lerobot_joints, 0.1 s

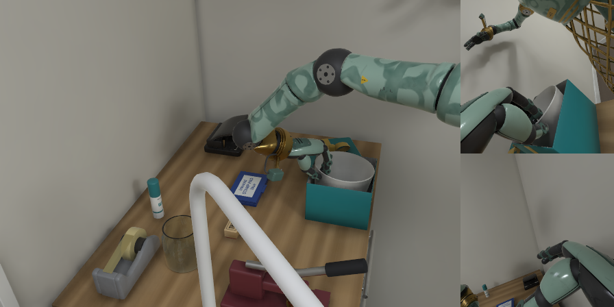R joints 145 75 53 120 -46 -27 40, 389 -109 1246, -3 88 -46, 99 10 14, 81, tips 13 -10 103, 18 89 104, 3 90 105. L joints 94 22 -16 54 -120 90 28, 387 222 933, -2 -36 -93, 7 93 -36, 0, tips 13 -35 103, 18 -46 105, 3 -47 104. Torso joints 776. Camera -242 699 1484, 77 -34 -53, -43 -90 -5
{"right_j1.pos": 145.1, "right_j2.pos": 75.3, "right_j3.pos": 52.7, "right_j4.pos": 120.1, "right_j5.pos": -46.3, "right_j6.pos": -27.3, "right_j7.pos": 40.3, "right_grip.pos": 100, "right_thumb_x.pos": 12.6, "right_thumb_y.pos": -10.3, "right_thumb_z.pos": 103.3, "right_index_x.pos": 17.8, "right_index_y.pos": 89.0, "right_index_z.pos": 104.3, "right_middle_x.pos": 3.4, "right_middle_y.pos": 89.6, "right_middle_z.pos": 105.3, "left_j1.pos": 94.4, "left_j2.pos": 22.4, "left_j3.pos": -16.3, "left_j4.pos": 54.5, "left_j5.pos": -120.4, "left_j6.pos": 90.3, "left_j7.pos": 27.8, "left_grip.pos": 0, "left_thumb_x.pos": 13.1, "left_thumb_y.pos": -35.3, "left_thumb_z.pos": 103.0, "left_index_x.pos": 17.6, "left_index_y.pos": -46.1, "left_index_z.pos": 104.6, "left_middle_x.pos": 3.3, "left_middle_y.pos": -46.7, "left_middle_z.pos": 104.4, "t1.pos": 775.8}

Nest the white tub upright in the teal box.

{"right_j1.pos": 145.0, "right_j2.pos": 75.4, "right_j3.pos": 52.7, "right_j4.pos": 120.1, "right_j5.pos": -46.3, "right_j6.pos": -27.2, "right_j7.pos": 40.1, "right_grip.pos": 100, "right_thumb_x.pos": 12.6, "right_thumb_y.pos": -10.3, "right_thumb_z.pos": 103.3, "right_index_x.pos": 17.8, "right_index_y.pos": 89.0, "right_index_z.pos": 104.3, "right_middle_x.pos": 3.4, "right_middle_y.pos": 89.6, "right_middle_z.pos": 105.3, "left_j1.pos": 100.0, "left_j2.pos": 18.5, "left_j3.pos": -17.5, "left_j4.pos": 64.4, "left_j5.pos": -122.4, "left_j6.pos": 79.1, "left_j7.pos": 25.9, "left_grip.pos": 1, "left_thumb_x.pos": 14.1, "left_thumb_y.pos": -44.3, "left_thumb_z.pos": 99.7, "left_index_x.pos": 16.8, "left_index_y.pos": -39.1, "left_index_z.pos": 102.0, "left_middle_x.pos": 3.6, "left_middle_y.pos": -43.7, "left_middle_z.pos": 103.0, "t1.pos": 776.6}
